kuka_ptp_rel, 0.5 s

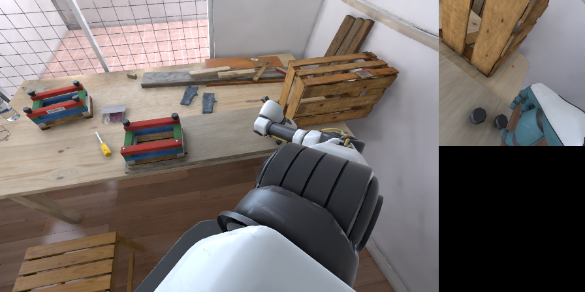R joints -17 54 72 25 -80 122, 175 -698 79, 0 0 -100, -60 -80 0, 25, tips 15 19 124, 15 75 125, 6 43 74, -10 40 66, -21 39 60. Torso joints 450. Base. Head -51 54. Camera 36 -63 793, 37 -45 -81, -77 -64 0

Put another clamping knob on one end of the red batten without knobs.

PTP_REL {A1 5.98, A2 -5.45, A3 -8.35, A4 -6.26, A5 3.50, A6 -3.76}
GRIP(23.9)
SET_thumb({thumb_x 0.1, thumb_y -5.1, thumb_z 1.1})
SET_index({index_x 0.1, index_y 4.7, index_z 1.1})
SET_middle({middle_x 0.0, middle_y 0.1, middle_z 1.2})
SET_little({little_x -0.1, little_y 0.0, little_z 1.0})
